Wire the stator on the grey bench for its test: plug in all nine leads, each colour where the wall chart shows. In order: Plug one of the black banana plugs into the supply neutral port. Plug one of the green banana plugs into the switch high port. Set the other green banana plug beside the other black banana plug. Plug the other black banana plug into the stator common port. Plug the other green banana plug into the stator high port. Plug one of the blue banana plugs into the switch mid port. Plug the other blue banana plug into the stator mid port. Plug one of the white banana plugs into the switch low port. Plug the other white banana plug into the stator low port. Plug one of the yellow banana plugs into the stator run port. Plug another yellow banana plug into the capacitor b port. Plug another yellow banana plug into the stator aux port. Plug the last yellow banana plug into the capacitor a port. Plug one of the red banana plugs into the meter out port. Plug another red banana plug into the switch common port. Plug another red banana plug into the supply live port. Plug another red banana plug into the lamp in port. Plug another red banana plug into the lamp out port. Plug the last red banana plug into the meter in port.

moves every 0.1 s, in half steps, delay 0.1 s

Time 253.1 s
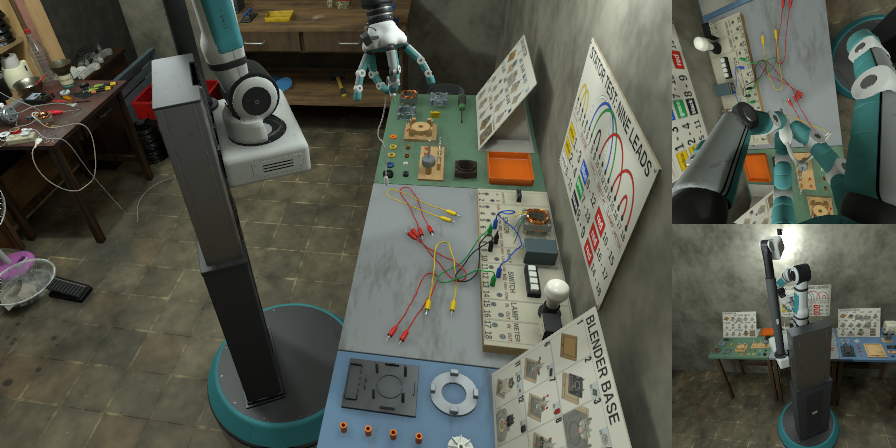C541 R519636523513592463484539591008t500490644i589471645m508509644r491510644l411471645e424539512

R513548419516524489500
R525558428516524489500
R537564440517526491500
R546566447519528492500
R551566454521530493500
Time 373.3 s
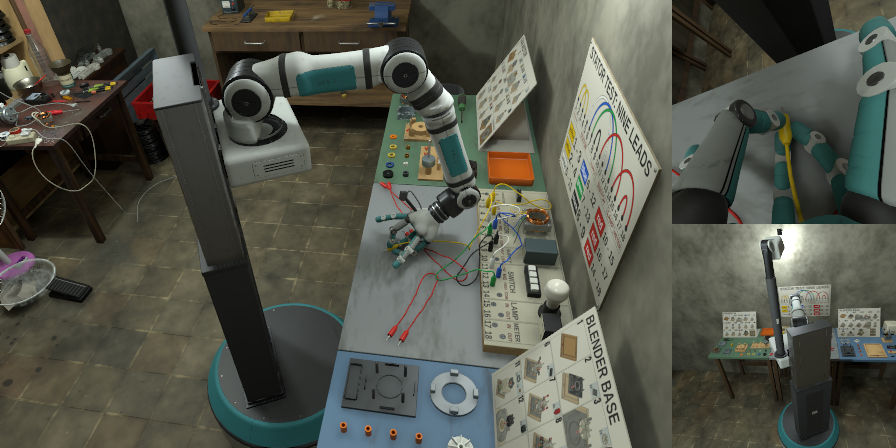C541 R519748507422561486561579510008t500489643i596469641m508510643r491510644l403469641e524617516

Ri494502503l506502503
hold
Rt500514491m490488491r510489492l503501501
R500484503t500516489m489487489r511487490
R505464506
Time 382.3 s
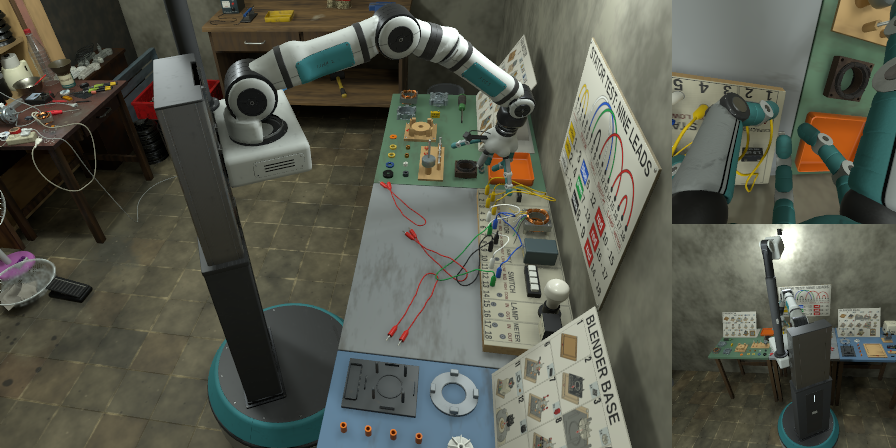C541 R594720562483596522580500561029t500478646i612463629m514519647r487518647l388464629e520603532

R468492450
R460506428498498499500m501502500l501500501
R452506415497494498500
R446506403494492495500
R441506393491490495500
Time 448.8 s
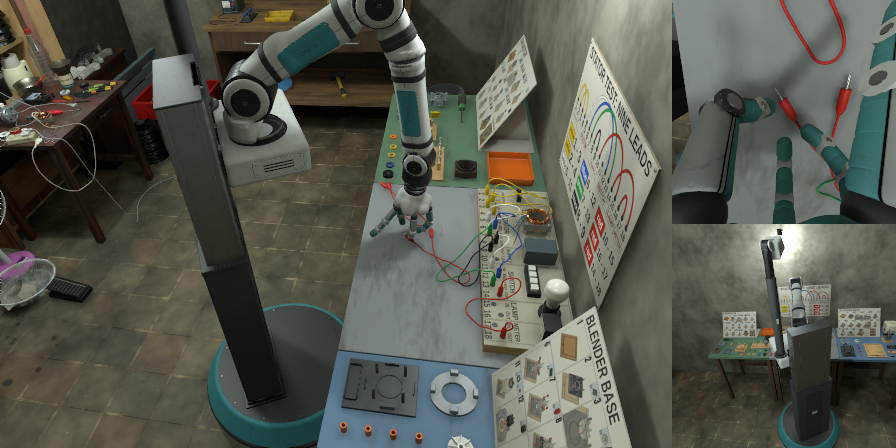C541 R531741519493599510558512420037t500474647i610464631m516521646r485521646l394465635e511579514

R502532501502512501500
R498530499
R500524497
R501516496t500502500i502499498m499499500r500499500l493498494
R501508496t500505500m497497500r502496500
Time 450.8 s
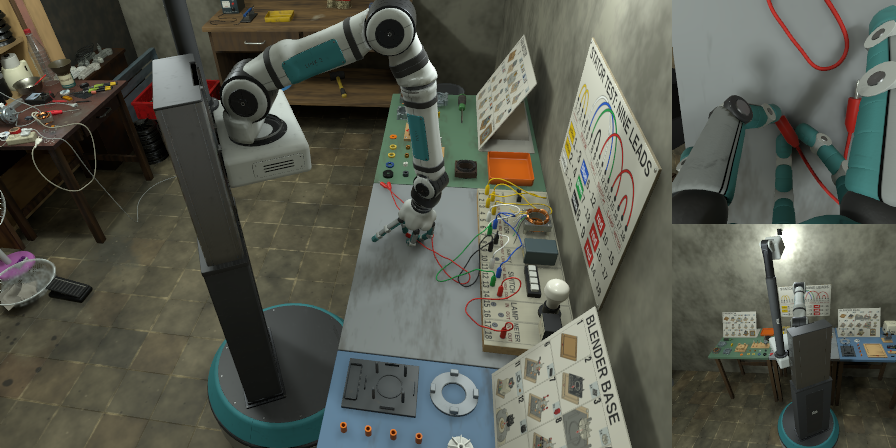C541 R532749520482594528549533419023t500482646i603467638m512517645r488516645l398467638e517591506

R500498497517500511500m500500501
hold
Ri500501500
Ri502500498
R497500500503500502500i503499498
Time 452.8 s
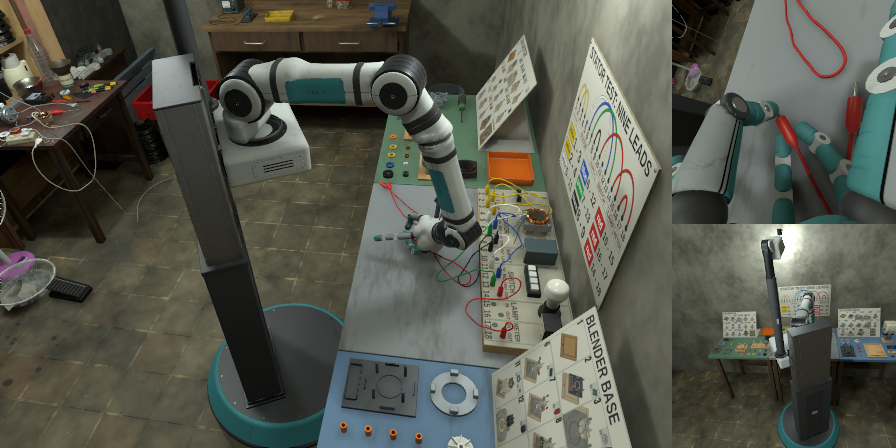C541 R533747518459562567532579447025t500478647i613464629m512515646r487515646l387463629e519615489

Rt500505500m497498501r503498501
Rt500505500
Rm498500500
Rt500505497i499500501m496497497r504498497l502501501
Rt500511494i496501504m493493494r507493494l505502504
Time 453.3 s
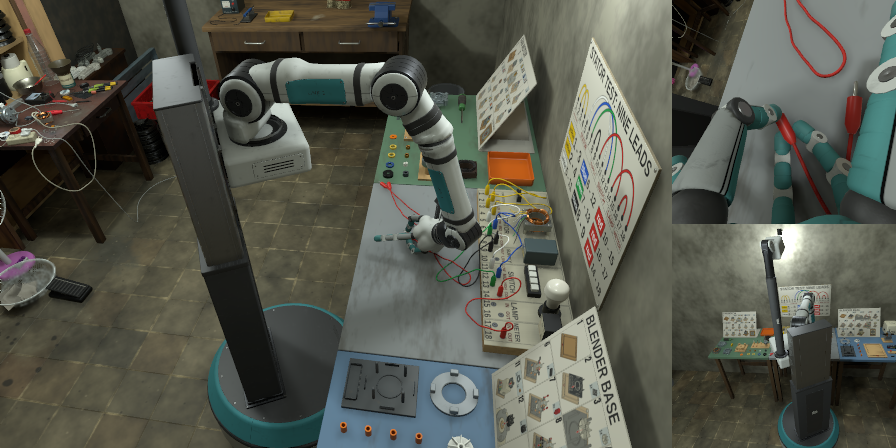C541 R533748518459562567532579447018t500483647i613463629m511513647r489513647l387463629e519616489

Rt500517490i494502505m489488491r511488491l506502505
Rt500517489i493502506m488487490r512487490l506502505
Ri494502505l506502505
Rt500514491i494502505l506502505
Ri494502505l506502504
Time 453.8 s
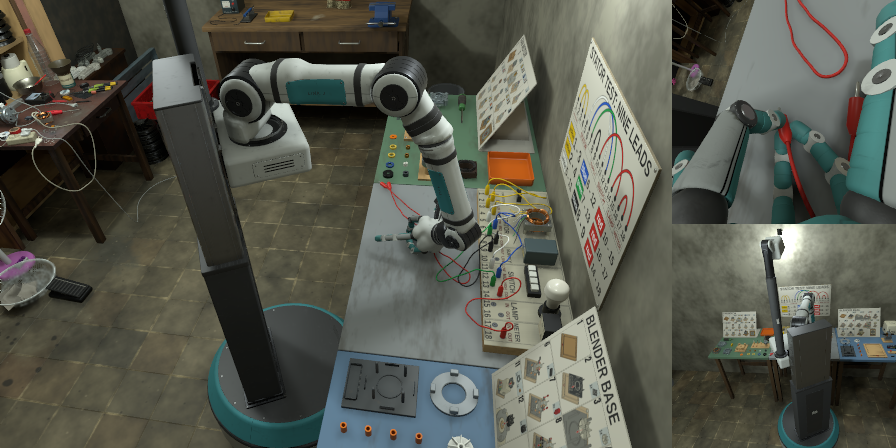C541 R533748518459561567532579448008t500489643i606465635m508509644r491509644l394466635e519616489

R500490500t500518488i494502504m488486489r512486489l506502504
R504474498t500518487i497501502m488485488r513485488l507502504
R508458496498500499500l507502504
R515444494495500496500t500518487m487485488l507502504
R522436492487496487500l506502503
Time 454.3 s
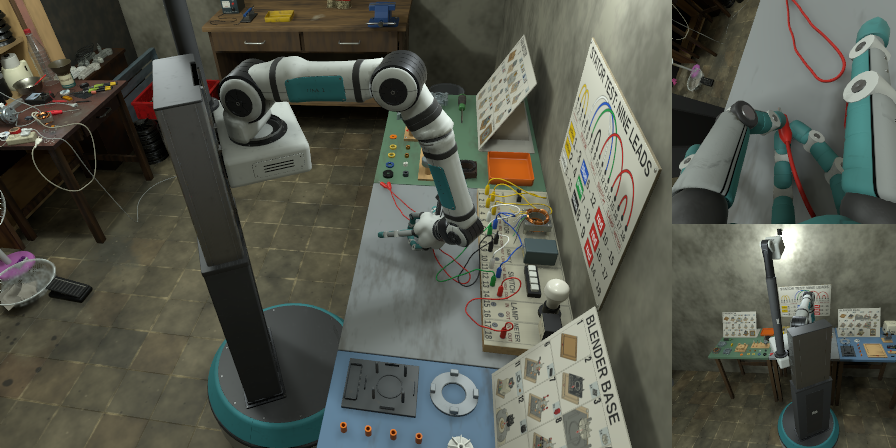C541 R534743518459562567532579447008t500490643i597468642m509509644r491509644l404469641e519612489

R529432489474490478500l505502503
R542430485465488467500
R560430478457488461500
R573436471454488459500
R583448465450488456500
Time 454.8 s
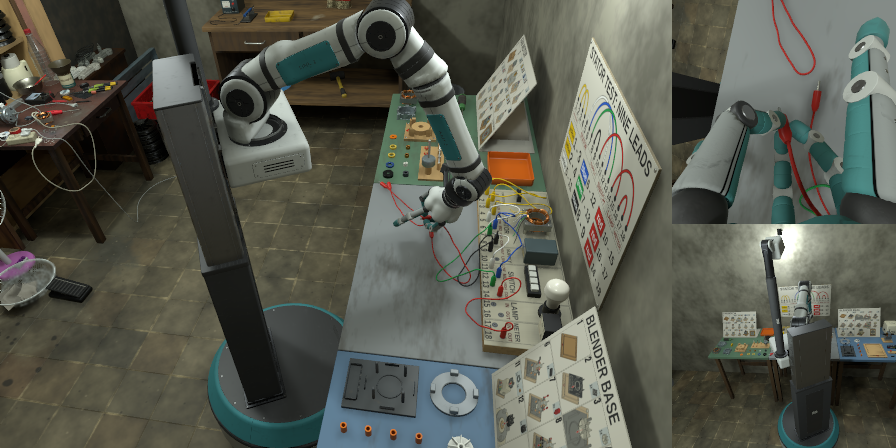C541 R545726513472585545553552433007t500490643i597468642m508508645r491509644l410471645e512585498

R589458460450488456500
R592466457449488458500
R587478456452490460500
R578492459461492465500
R565508459471494472500
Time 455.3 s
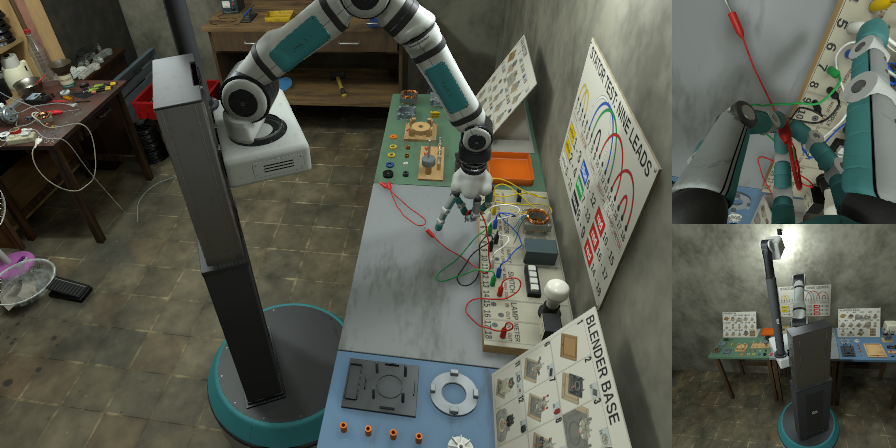C541 R570716501507600500570495429007t500490643i597469642m508508645r491509644l411471645e505572508

R552526459478494480500
R541544461484496488500
R531562466491498495500
R522570474
R512564484
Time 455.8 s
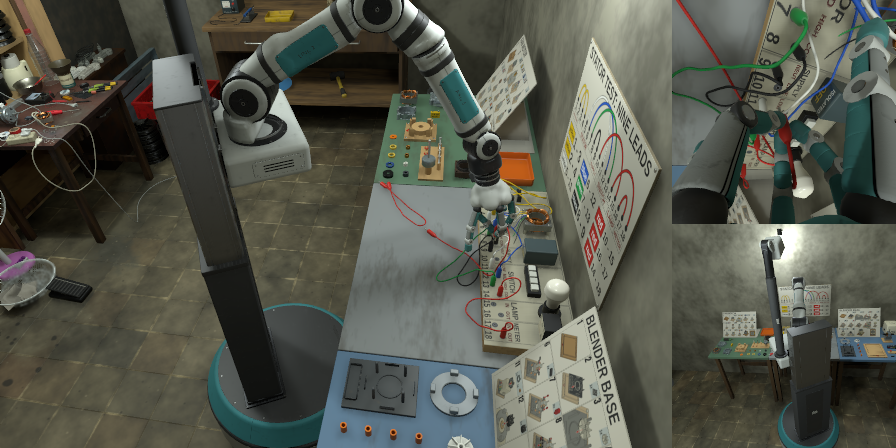C541 R585724490523596483571471435007t500490643i597469642m508508645r491509644l411471645e511581508

R505544494
R500520500
R497504500
hold
hold
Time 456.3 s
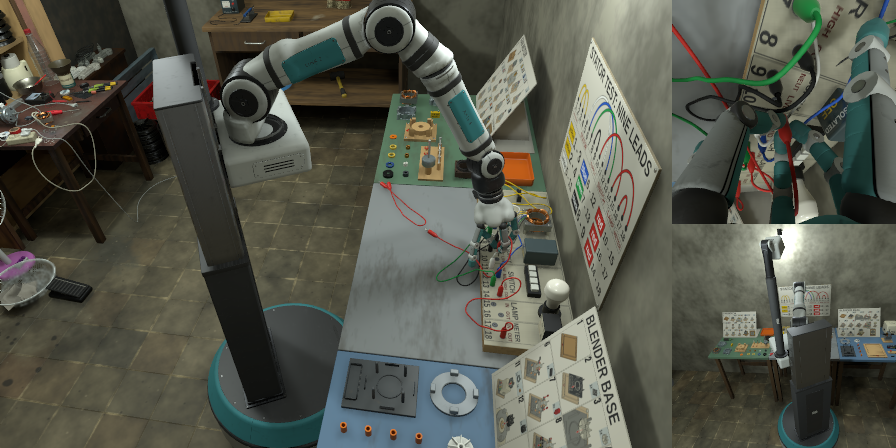C541 R587734489523596482571471436007t500490643i597469642m508508645r491509644l411471645e516590507

hold
hold
R497506498504502501500t500521484m486484485r514483485
R498512496509502502500t500523482m485482483r515482483
R498512496r516482483
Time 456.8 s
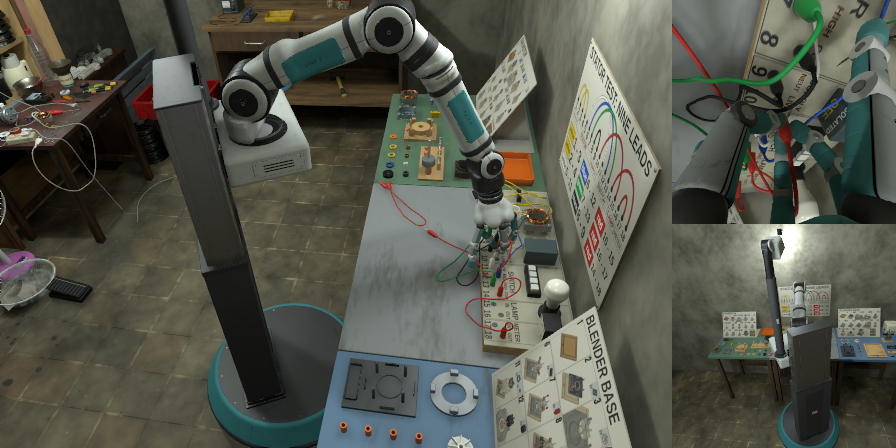C541 R587735488523596483570472435007t500490643i597469642m508508645r491509644l411471645e516590506

R500510497i503499498
R497510500502500501500
R497510500
R497512500500500500500
R497514500
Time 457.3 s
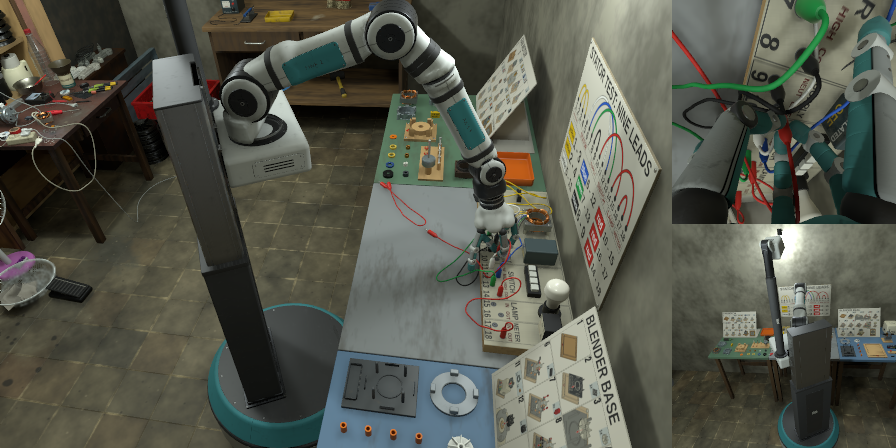C541 R588737488522597486571475434007t500490643i598468641m508508644r491509644l411471645e517592505

R498514499
hold
hold
hold
R497502498
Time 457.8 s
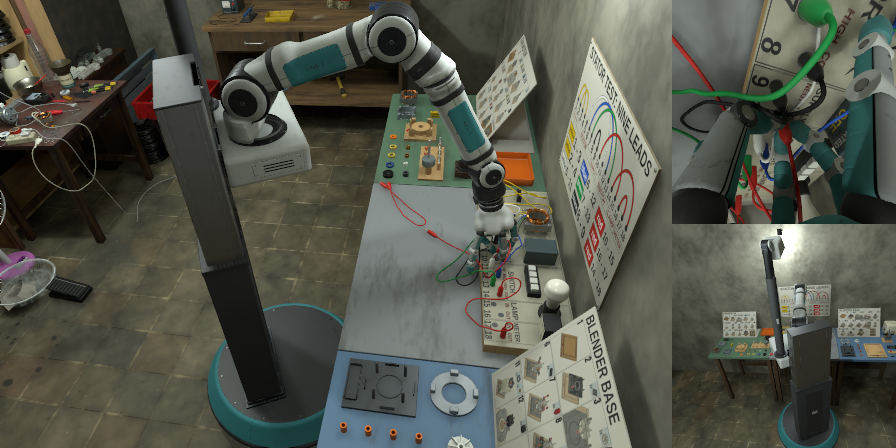C541 R587739488521597486571475434007t500490643i598468641m508508644r491509644l411471645e517594505

R498506499
R497512500
R496516502
R496518502
R495520504
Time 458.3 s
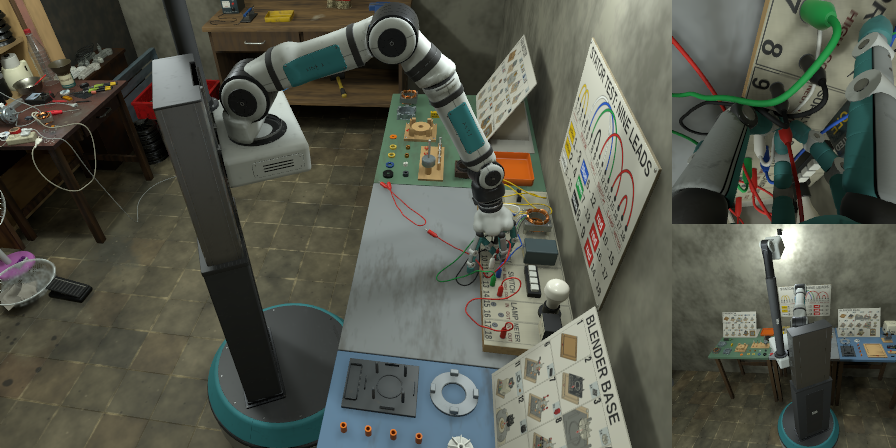C541 R587740489522597486570474434007t500490643i598468641m508508644r491509644l411471645e518595505

R494522501
R495518496
R495522496
R494524501
hold
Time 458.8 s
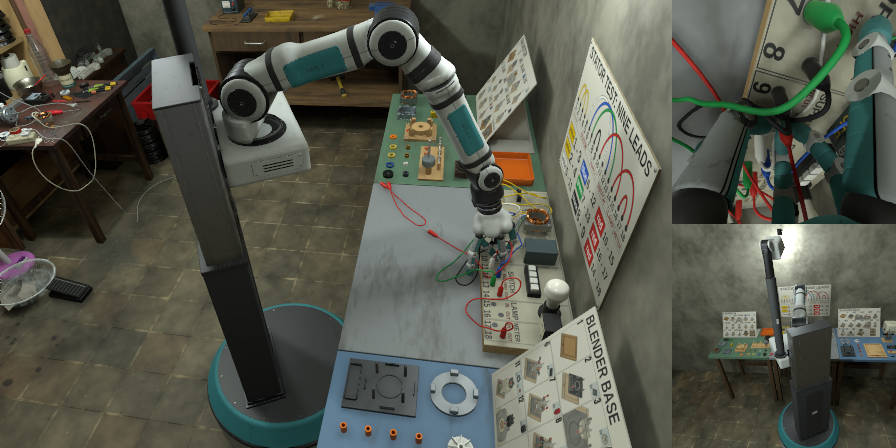C541 R587742489522596486570474434007t500491642i598468641m508508644r491510644l411471645e518596505

hold
hold
hold
hold
hold
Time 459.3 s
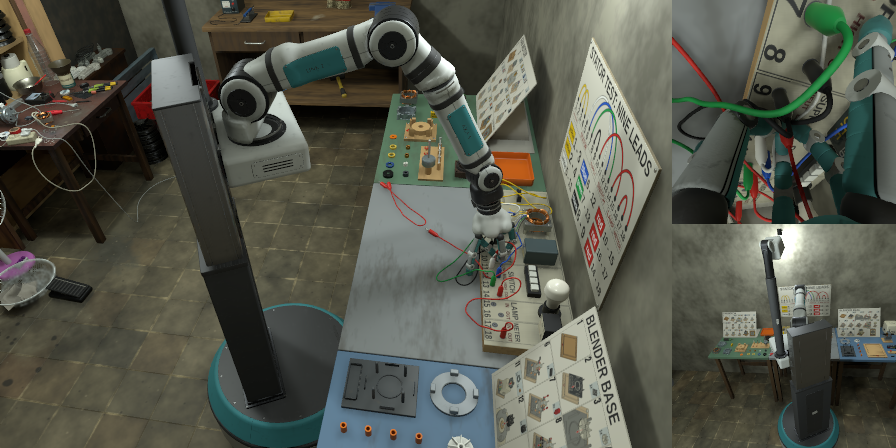C541 R587742489522596486570474434006t500492641i598468641m509508644r491510644l411471645e518596505

hold
hold
hold
hold
hold
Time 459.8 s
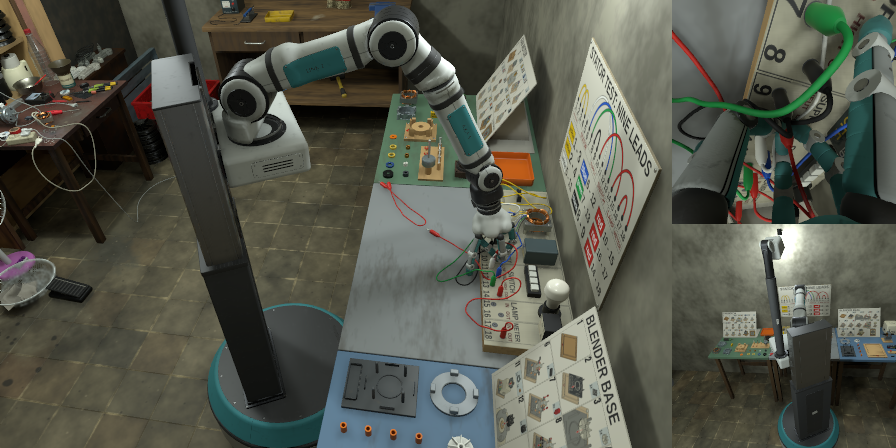C541 R587742489522596486570474434006t500492641i598468641m509508644r491510644l411471645e518596505

hold
hold
hold
hold
R497510500t500517488i503499498m486484486r514482486l498499499
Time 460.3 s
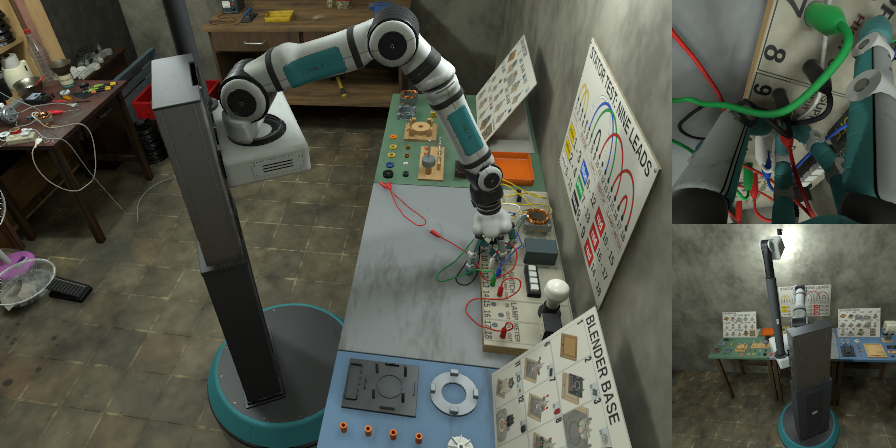C541 R587742489522596486570474434006t500492641i598468641m509508644r491510644l411471645e518596505

R498500499t500506496i507498494m493494494r507492494l489496494
R498498499t500491504i513496490m501505501r499504501l481494488
Rt500486505m504510502r496508502l484495490
R498498499t500485505i510497491m505511502r495509502l488496491
R498494499502500501500t500487504i507498494m504508502r495508502l492497493
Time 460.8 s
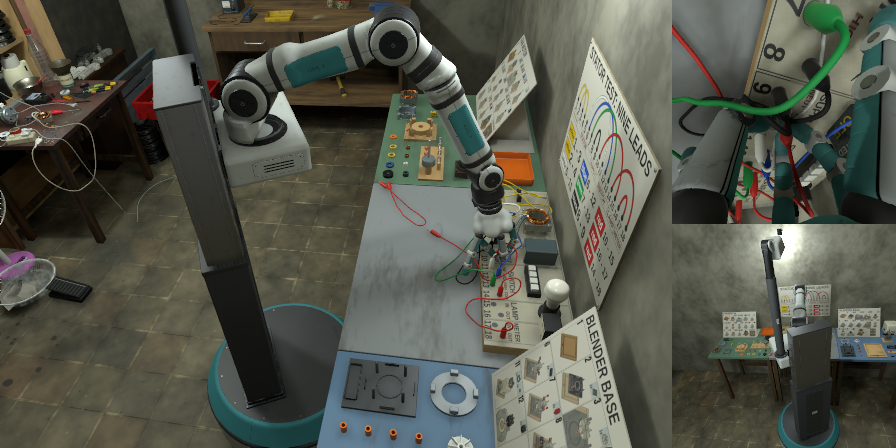C541 R587742489522597486571475434014t500486644i606466635m510512645r490513645l395466636e518596505

R497488498504500508500t500489504i504499496m502503501r496506502
R500486497509500515500t500491503
R501482498512500517500i503499497l498499498
R501482498514500518500i502499498r500499500
R502482497512500520500t500501500r501498500
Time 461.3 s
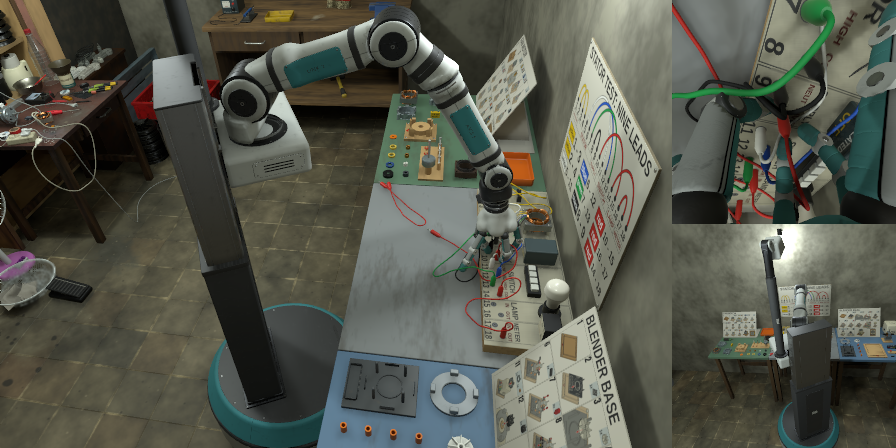C541 R587739488513599492572485433036t500472648i609465633m514519647r485521647l388464630e518596503

R501484496511500519500t500503499i504499496r502497499
R500488497507500511500t500504499
R500494500t500504499
Rt500504499i502499497
hold
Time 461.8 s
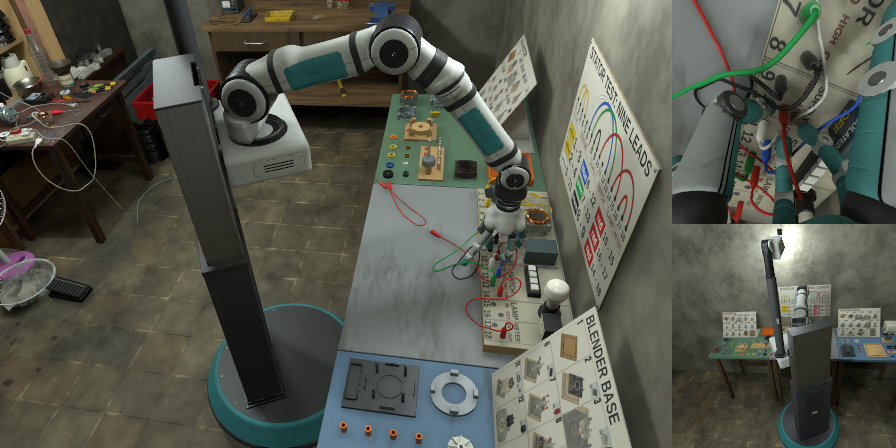C541 R587736488500600500573499432032t500475647i610465632m514519647r487518647l387463629e518599501

hold
Rt500502500i502499498
Ri502499498
R496498502
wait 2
Rt500499499
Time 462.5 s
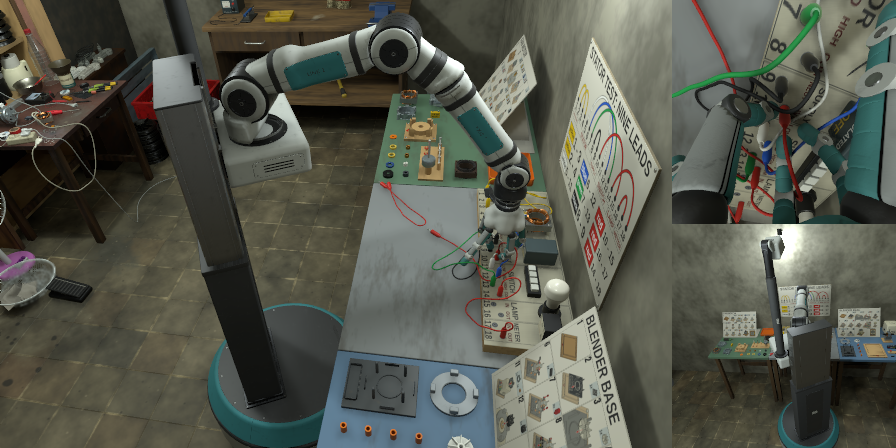C541 R587736488501600500573499432029t500478646i608465634m514519647r487518646l387463629e518598501

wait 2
R500486500
R500474500
R497462500505500496500
R496456499509500492500t500500501
R499446502511500483500
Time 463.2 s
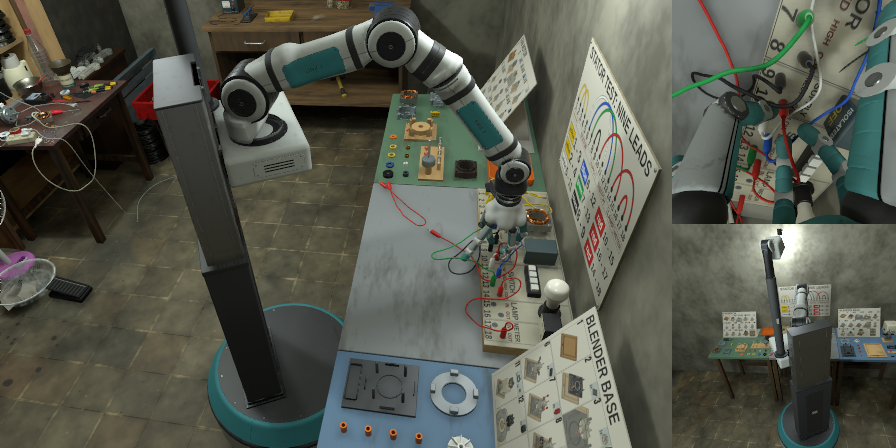C541 R587730488503600502573500432030t500478646i608465634m514519647r487518646l387463629e517595501

R501442506514500475500
R499442512515500474500
R499444514514500473500
R498448516511498476500
R496456515509498482500
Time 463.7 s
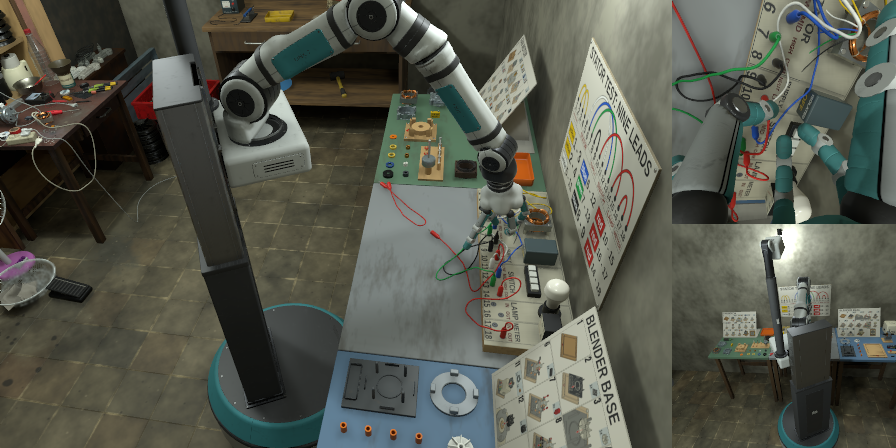C541 R588715491525596514572491432030t500478647i608465634m514519647r487518646l387463629e509579499

R497474510506500489500
R499490504
hold
hold
R480506512499502504500t500498500m501501500r499501500
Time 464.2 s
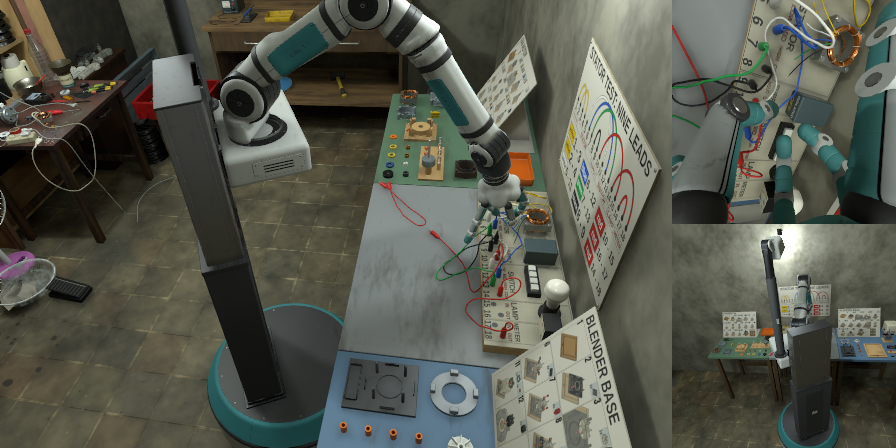C541 R588711493531593517572488431030t500478647i608465634m514519647r487518646l387463629e505574499

R459514526499504512500t500496500m502502500r498503500
R444522540499508517500
R433528547500512520500
R419534556500514523500
R409538561499514527500
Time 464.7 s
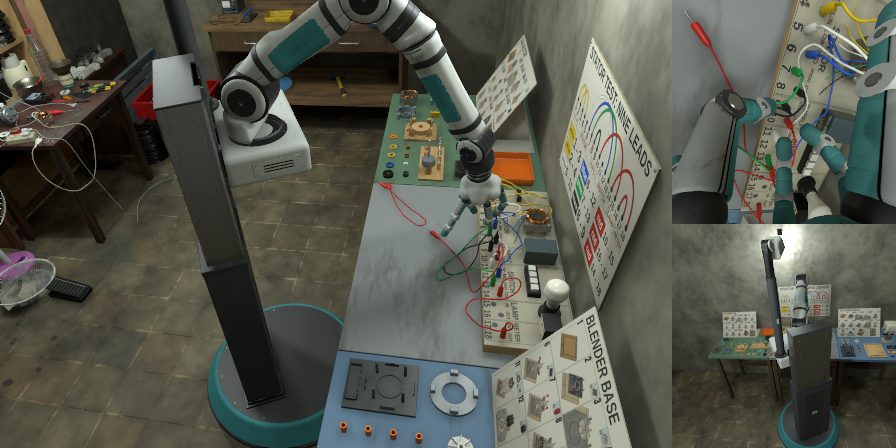C541 R575717502519597515568498426036t500474647i608465634m515521647r485521646l387463629e505573503

R411548562499514527500
R417556557500516526500
R434562545499514524500
R455564531496508522500
R470558519495504514500
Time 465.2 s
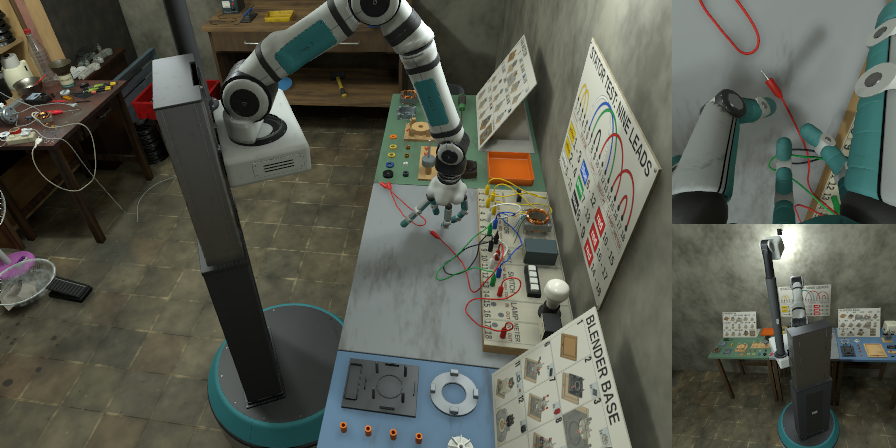C541 R554732517498599512556511418036t500474647i608465634m515521647r485521646l387463629e509577512

R477546513
R487524507
hold
R498500499
R498500499502500501500
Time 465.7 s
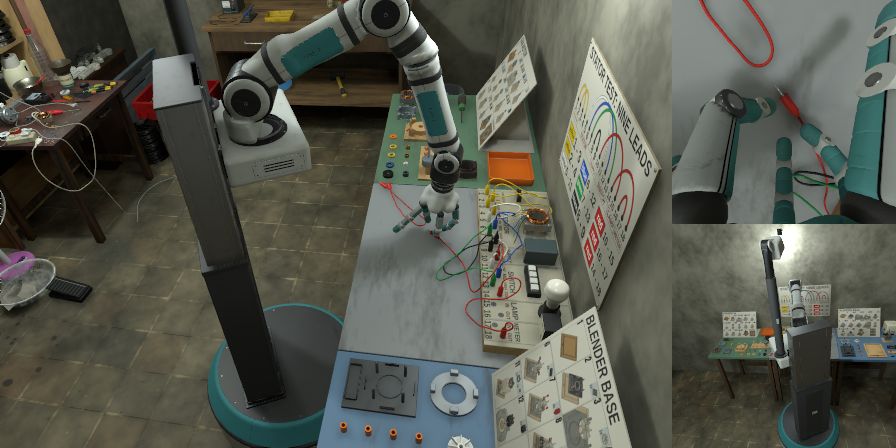C541 R550740520494599510555512417036t500474647i608465634m515521647r485521646l387463629e514584515

hold
hold
R504512505
R509528512500502500500
R505534509
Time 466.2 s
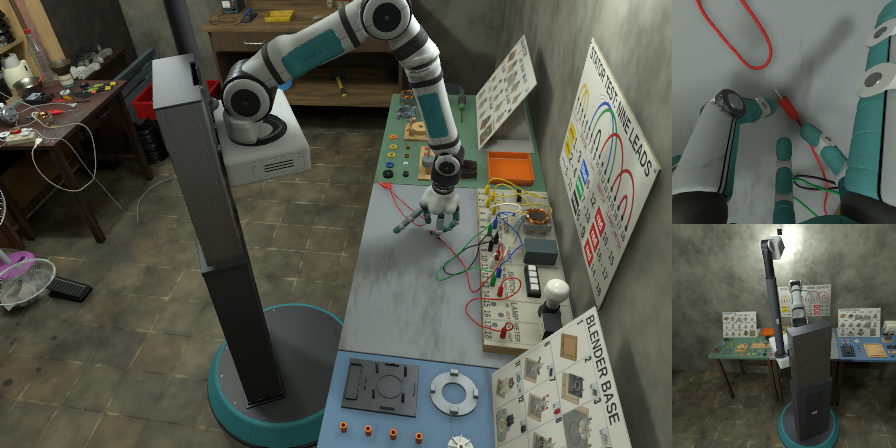C541 R550743521493599511554513417036t500474647i608465634m515521647r485521646l387463629e514585515

R500530503
R500522497
R502516494t500503500i505499495m499499500r501499500
R499510494t500506500m497496500r503496500
R497506498
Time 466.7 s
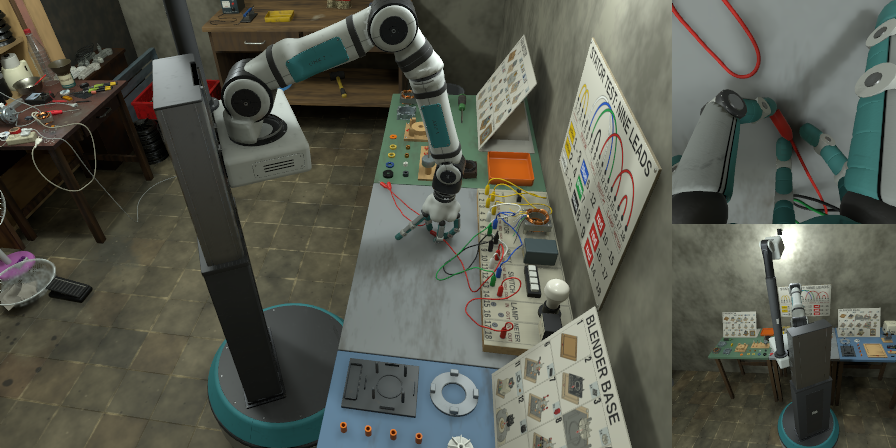C541 R552749521493599511554513417034t500475647i608465634m515520646r485520646l387463629e518592515

Rt500500499m497497500
R496504502t500503499m499500500r500500499
R495504504t500504498i502499498m500500499r500499499l503501502
Ri500500499m499500499r501499499l504502504
R495502504i499500500r501499500l505502504
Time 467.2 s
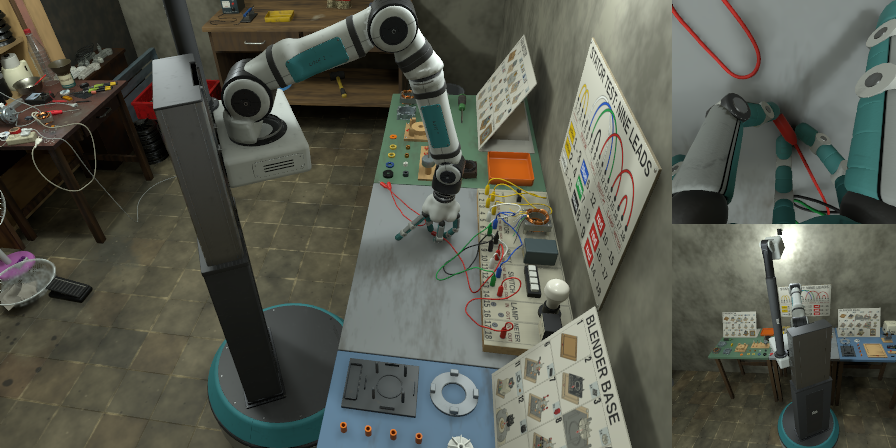C541 R551749522493599511554513417026t500480646i608465634m512517646r487518645l389464631e518592515

R495502504l506502505
Ri501499499
R494502501l505501504
R496500499509500507500
R497498498522500514500
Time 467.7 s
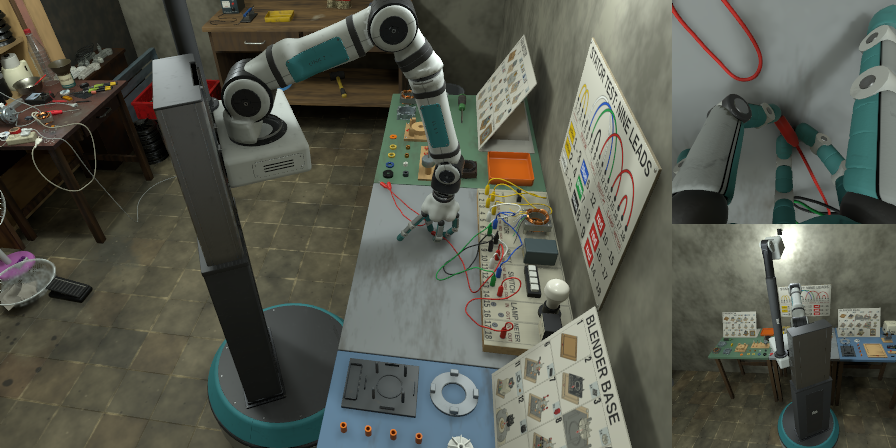C541 R551750522493599511554514417025t500481645i604466637m512517645r488517645l396466636e518592516

R501498496528500516500t500501500
R501498496529500518500
R501498496529500518500
R501498496525500517500
R500500497517500511500
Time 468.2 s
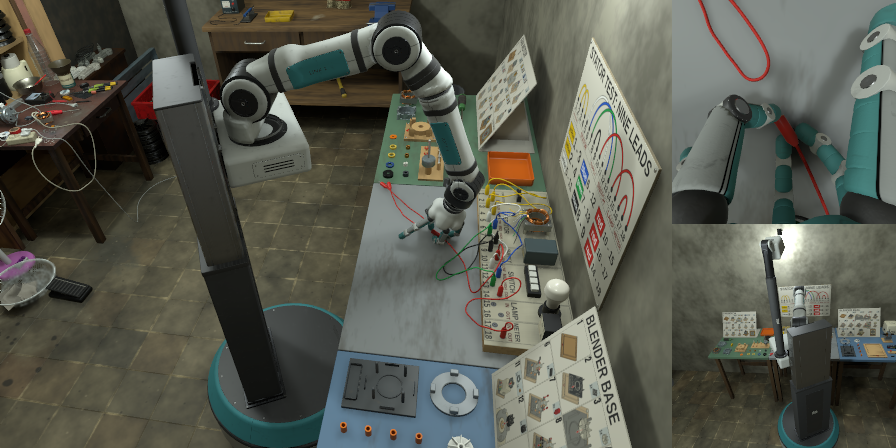C541 R551749522478591535549541424024t500481646i604466637m512516645r488516645l397466638e520599507

hold
Rr501501500
Rt500502499
R497500500502500501500t500501499i502500499
R498498499514500508500t500501500i501500500
R501498496525500517500t500500501r500499500
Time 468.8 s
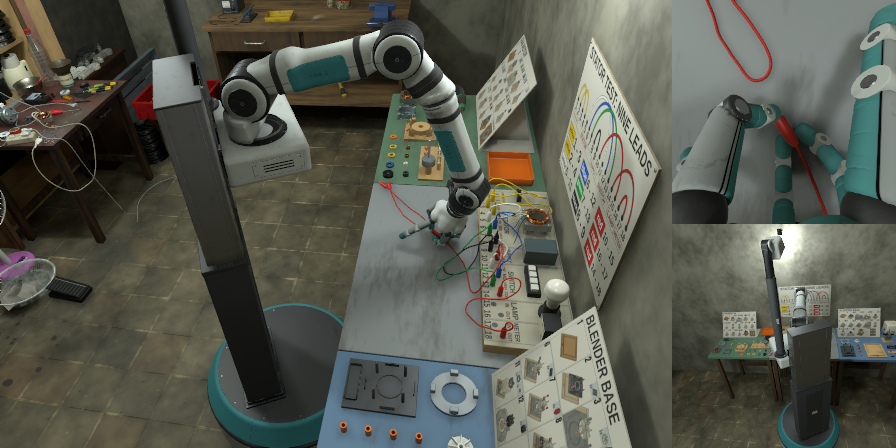C541 R551749521475588540548547426023t500482645i604466637m512516645r488516645l398466638e520603504

R502500491530500521500t500500501r500499500
R501500493532500520500
R501500493532500520500t500501499
R501500496529500518500m500501500
R498500499519500512500
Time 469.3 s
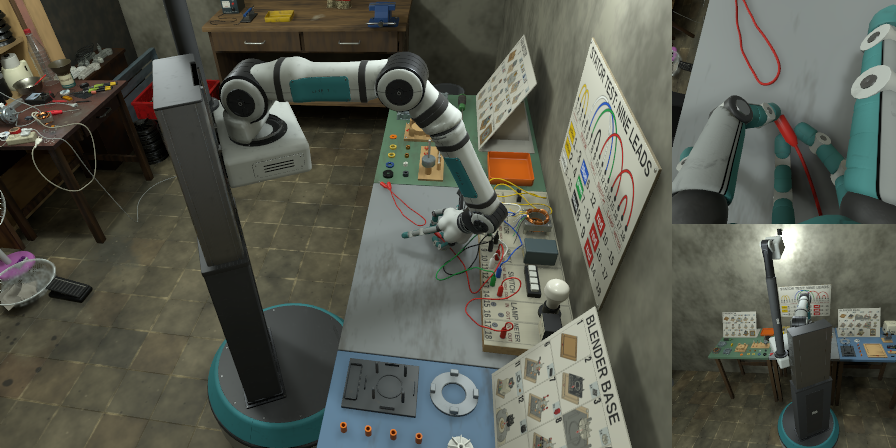C541 R552748520461569561538572442023t500481646i604466637m512515645r487515645l398466638e522619496

Rm500502501r501502501
R496502502m500503501r501503501
hold
Rt500499501i509497492m501505503r501504502l490497491
Rt500503501m499501503r503501502
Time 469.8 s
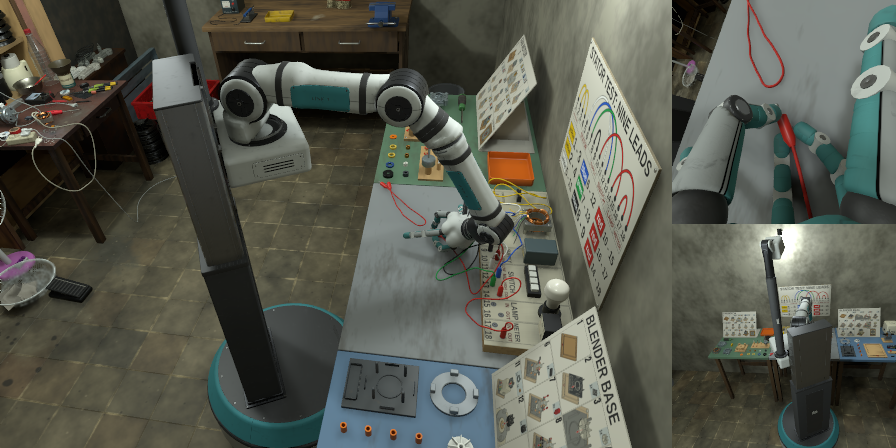C541 R552747520458563566534578448021t500482645i603466637m512514644r487514645l398466638e522625494

hold
Rm497499501r504499501
R496502502502500501500t500501499m498501499r502501499
R496500502t500507496i501500499m495497497r505497497l501501502
Rt500512492i498501502m492493493r508493493l504501503
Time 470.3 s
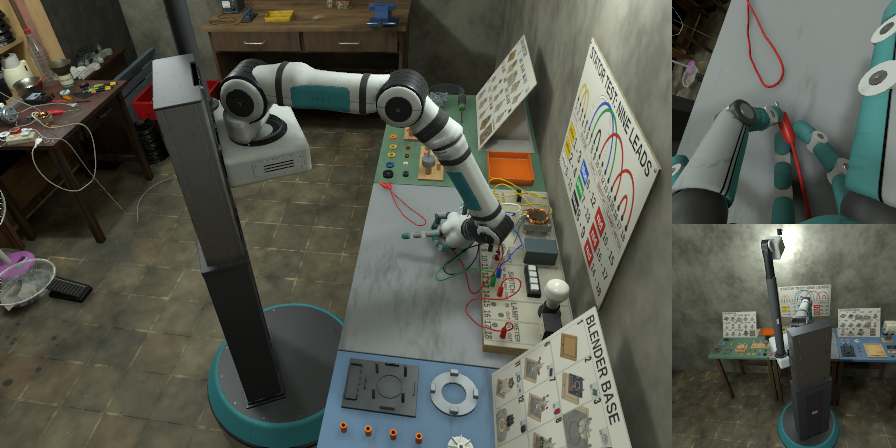C541 R552748520458562566534578448016t500485646i610464632m511512646r489512646l388463629e522625494

Rt500516490i495502504m490490492r510489492l506502505
Ri494502505m490489491r510489491l506502505
Ri494502505m490489492l506502505
Ri494502505r510490492l506502505
R497496500t500513491i496501503m488488490r512488490l506502504
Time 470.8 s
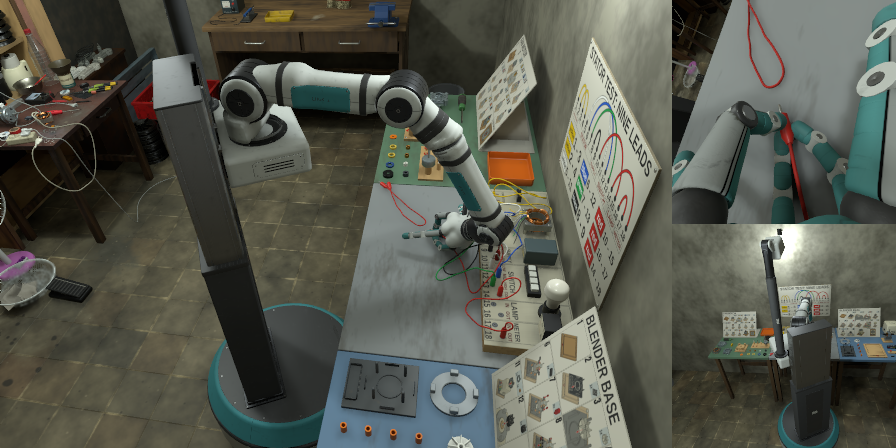C541 R552748520457562566534579448009t500491642i604466637m510510644r490510644l394465635e522626494

R497482498t500515489m487487489r513487489l506502504
R496466495l506502504
R496450492501498496500l507502504
R494442488502496491500l507502504
R495442484500490480500i499500500r513487489l507502504
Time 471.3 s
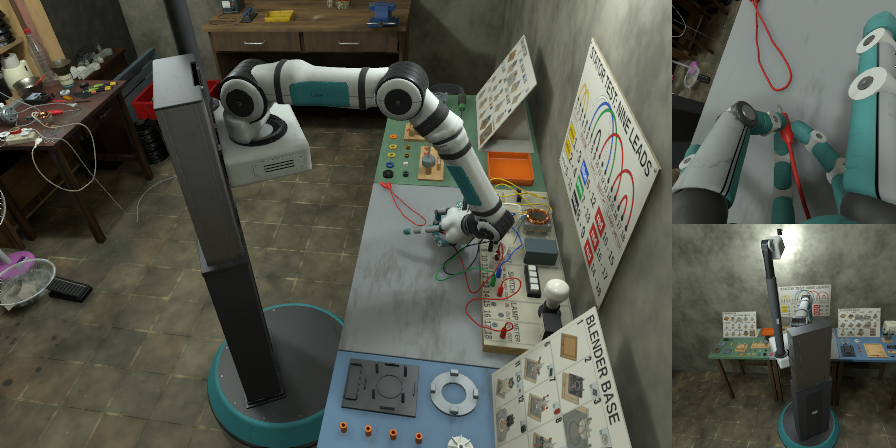C541 R552741519458562566535578448008t500491642i600467640m510510644r491510644l403468641e521619493

R495448481501484466500
R495444471503476454500t500515490m486487488r514487489l504502502
R495442458502472446500i496501502
R495446445499472443500i494502503r514488488
R495454438497470442500
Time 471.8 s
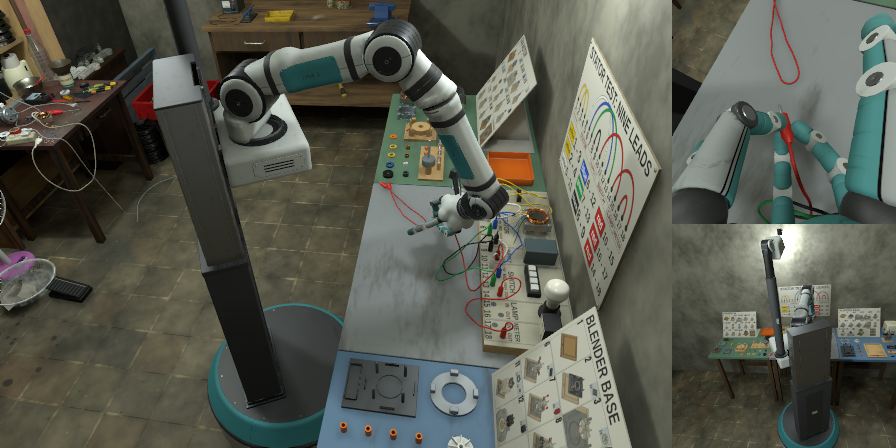C541 R551727511472574561568560458008t500491642i599468640m510510644r491509644l411471645e515595491

R499464433493464444500i495502503
R500472429489460446500i495502503m485487488
R500478429485458448500
R501482427485460448500
R505484428484462449500
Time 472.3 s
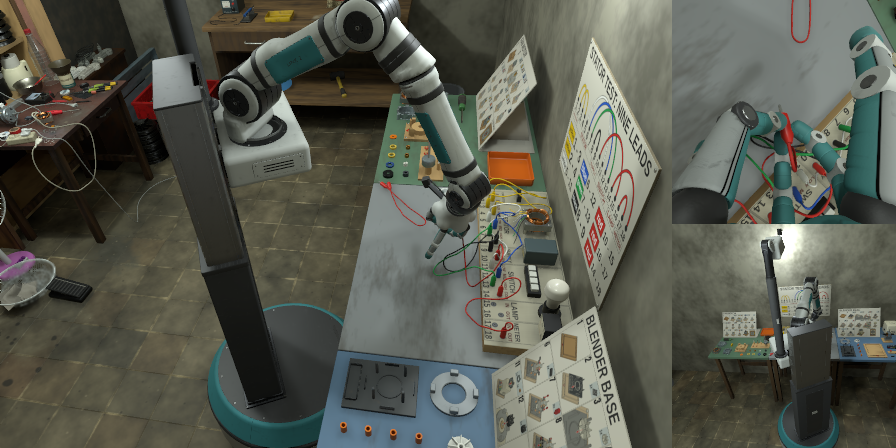C541 R552718492496587549598513485008t500491643i590471645m510510644r491509644l411472645e503578485

R509488426481462450500
R515492428477460452500
R520498432473458454500
R526502437470458457500m485488488r515488488
R529506444471460462500
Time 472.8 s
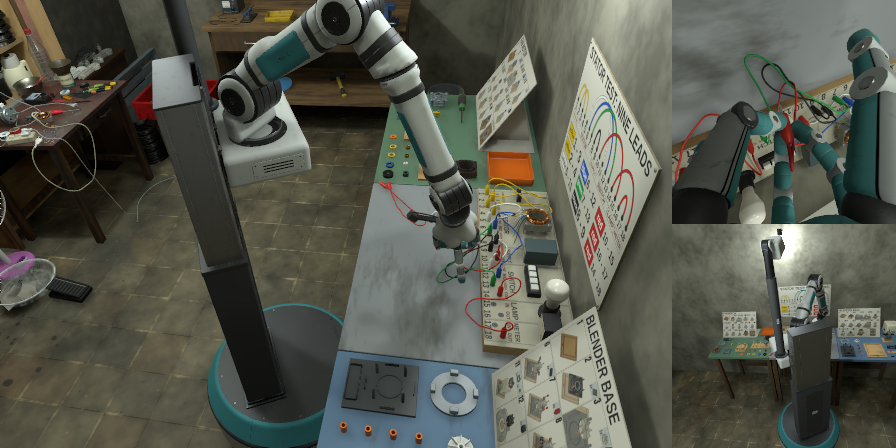C541 R556716472522591535591468525008t500491643i589471645m510510644r491509644l411472645e496573479

R526508457476470469500
R525510464482480474500
R536520457489488484500
R549534447495494494500
R548546448
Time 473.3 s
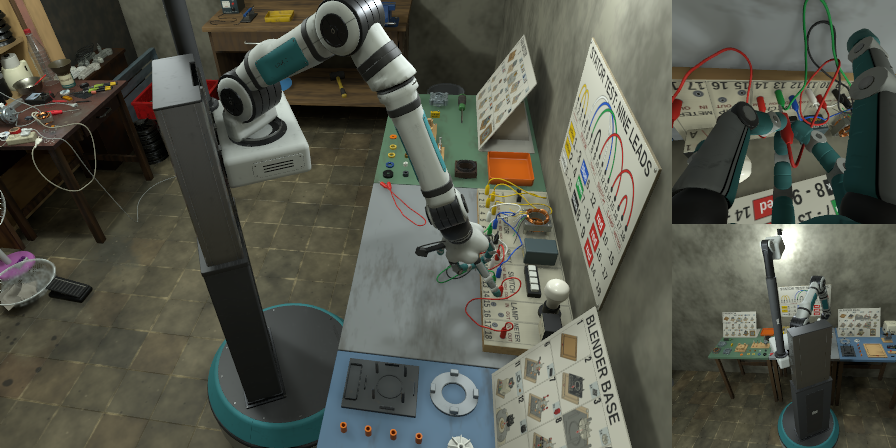C541 R565719458538589525571454553008t500491643i589471645m510510644r491509644l411472645e496578474

R539550459t500514490m484488487r516489487
R527548475
R514540488
R505522496
hold
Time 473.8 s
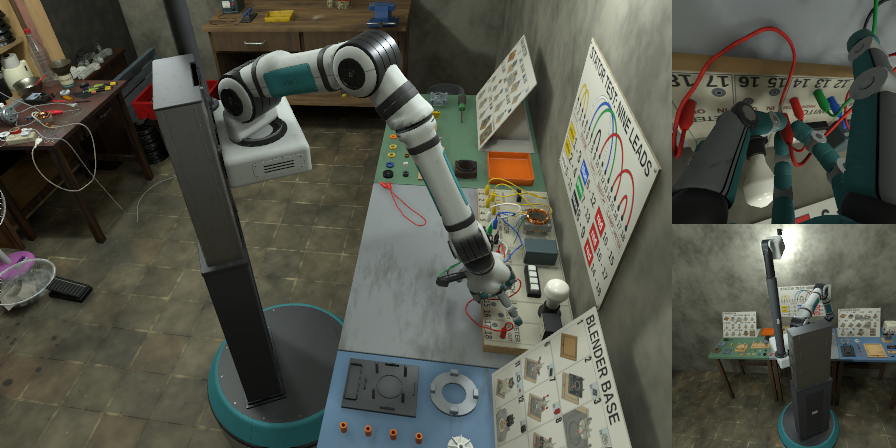C541 R575733449538589525570454554008t500491643i589471645m510510644r491510644l411472645e503594468

hold
hold
hold
hold
R499498502495500509500
R500498500492500517500
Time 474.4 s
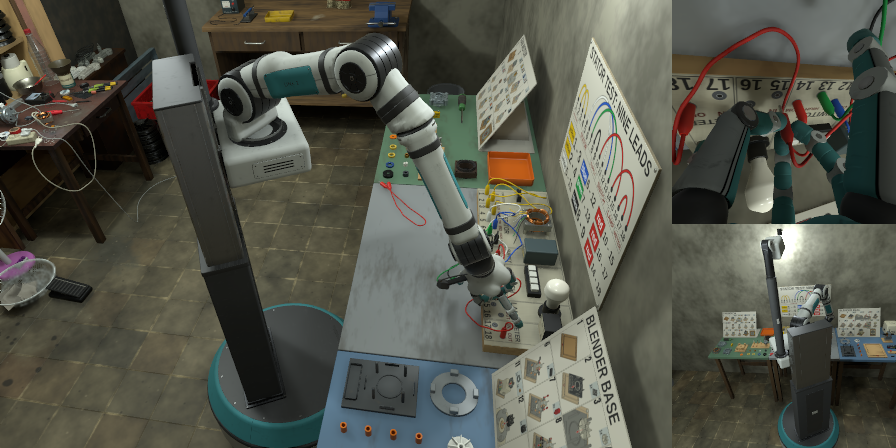C541 R575734448538589525571455554008t500491643i589471645m510510644r491510644l411472645e503595468

R500504500493500512500
R498514499t500514491m483489487r517489488
R497514500
R498508503
R495502514
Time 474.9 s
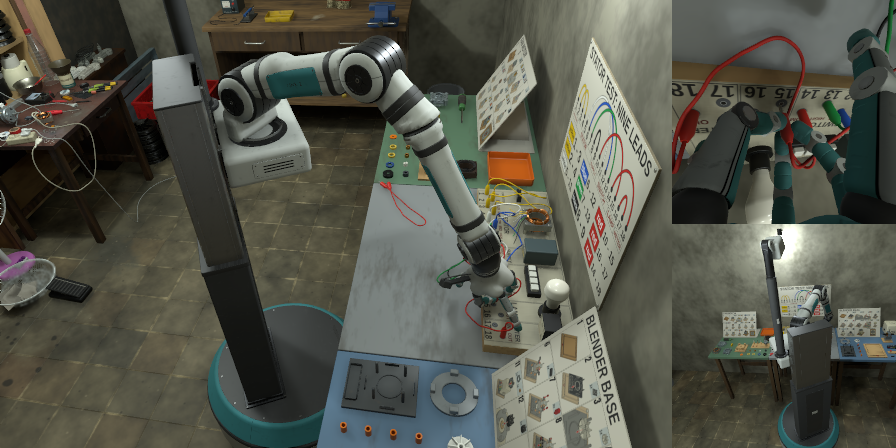C541 R576737448531593521574462556008t500491643i589471645m509510644r491510644l411472645e505597470

R493498525
R494496528
R492500529
R494498528
R494498528
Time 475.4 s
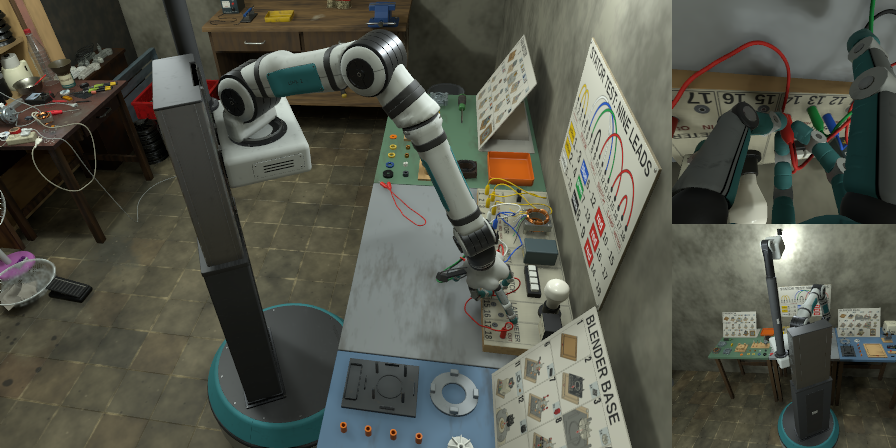C541 R575737454531593521574462556008t500491643i589471645m510510644r491510644l411472645e506595472

R494498528t500517487m488486489r512486489
R492498529
R492498529
R492498529
R494498528
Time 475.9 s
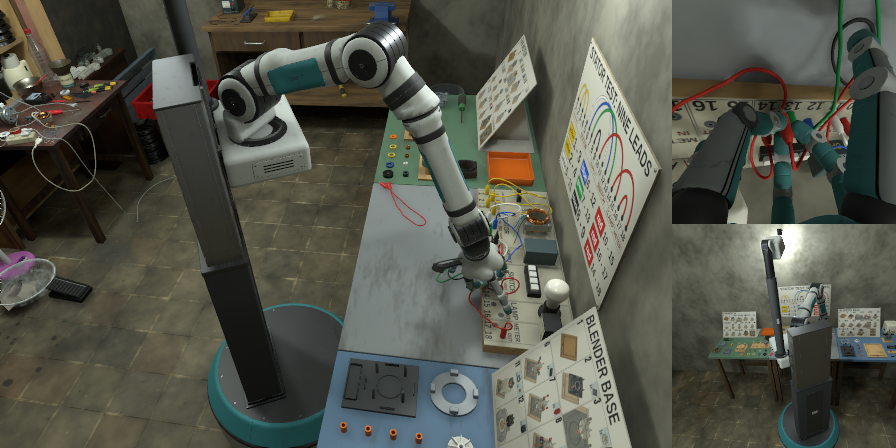C541 R573737462531593521574462556008t500491643i589471645m510510644r490509644l411472645e507593475

R494498524
R497492500
R502484474
R507482452
R508486441
